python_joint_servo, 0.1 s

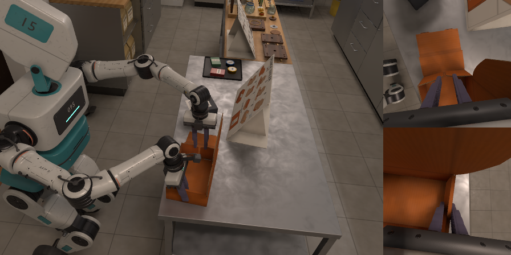R joints 87 19 -79 68 -107 87 48, 627 -109 37, 26 2 -97, 1 -100 -2, 18. L joints 103 10 -105 45 -74 87 123, 632 130 78, 8 0 -100, 100 0 8, 33. Torso joints 214. Base. Camera 760 -807 1023, -13 73 -67, 97 22 5
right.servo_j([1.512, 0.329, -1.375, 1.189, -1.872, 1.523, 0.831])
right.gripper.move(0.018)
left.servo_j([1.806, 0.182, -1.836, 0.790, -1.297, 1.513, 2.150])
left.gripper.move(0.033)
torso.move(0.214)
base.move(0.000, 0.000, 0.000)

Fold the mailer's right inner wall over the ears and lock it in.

right.servo_j([1.516, 0.322, -1.380, 1.178, -1.875, 1.529, 0.825])
right.gripper.move(0.000)
left.servo_j([1.786, 0.177, -1.839, 0.777, -1.295, 1.506, 2.140])
left.gripper.move(0.034)
